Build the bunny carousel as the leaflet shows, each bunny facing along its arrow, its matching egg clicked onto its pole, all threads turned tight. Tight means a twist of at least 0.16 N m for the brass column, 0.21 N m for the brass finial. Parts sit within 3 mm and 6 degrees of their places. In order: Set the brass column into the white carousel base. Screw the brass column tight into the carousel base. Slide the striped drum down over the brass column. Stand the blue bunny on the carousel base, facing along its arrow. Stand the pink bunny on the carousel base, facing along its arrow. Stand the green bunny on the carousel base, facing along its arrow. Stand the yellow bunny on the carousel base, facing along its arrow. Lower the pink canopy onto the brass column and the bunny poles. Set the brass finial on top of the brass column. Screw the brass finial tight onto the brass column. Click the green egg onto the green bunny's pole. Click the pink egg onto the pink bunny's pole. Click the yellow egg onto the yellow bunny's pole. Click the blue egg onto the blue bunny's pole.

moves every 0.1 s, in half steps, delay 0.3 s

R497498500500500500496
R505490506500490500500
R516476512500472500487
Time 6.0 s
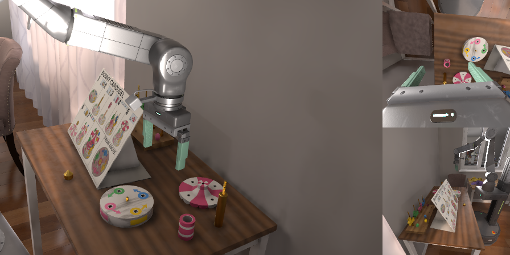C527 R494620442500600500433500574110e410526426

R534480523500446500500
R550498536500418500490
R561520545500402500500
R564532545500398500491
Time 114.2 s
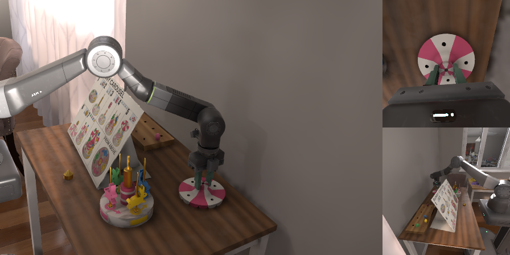C527 R527687510500600500583500556034e445586515

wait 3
R499470502
R499440502
R497406500
R494390501
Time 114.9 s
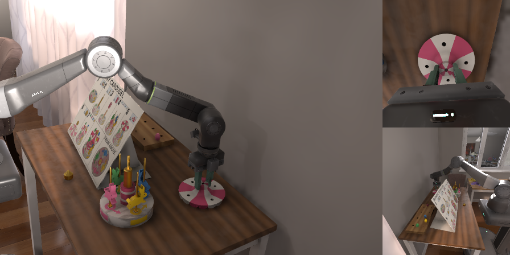C527 R527687510500600500583500556034e445586515

R485380496
R472384490
R451396478
R430408469
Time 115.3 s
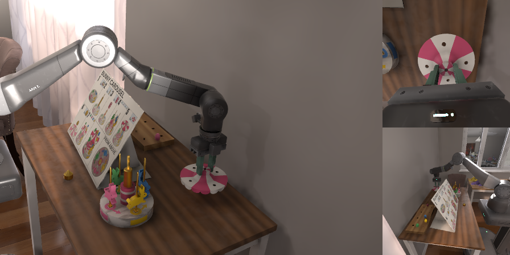C527 R527670510500600500583500556034e441577514

R415424462500498500500
R406436457
R398448454499498502500
R396454454499496502500
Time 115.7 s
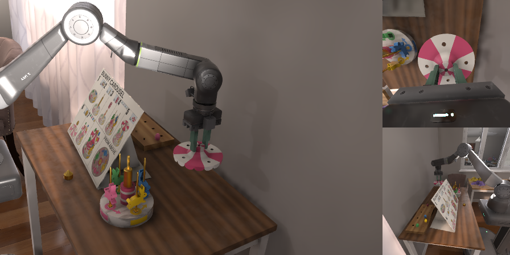C527 R518648505501600500583499556034e429560511

R394460453
R393466452500498500500
R394476453500498500500
R402486456499498502500
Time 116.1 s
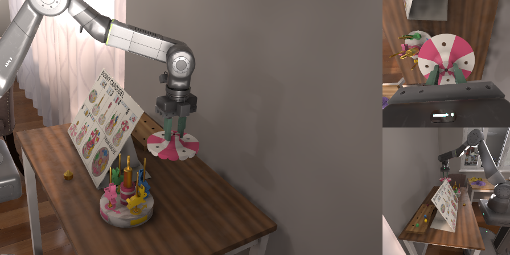C527 R497636496501600500582500558034e411543506

R424508467499498502500
R450528480
R476536491
R493534497
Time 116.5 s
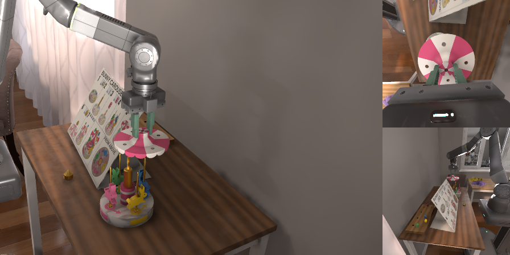C527 R475631485501600500581499559034e393532502

R500526500
R499518502
hold
hold
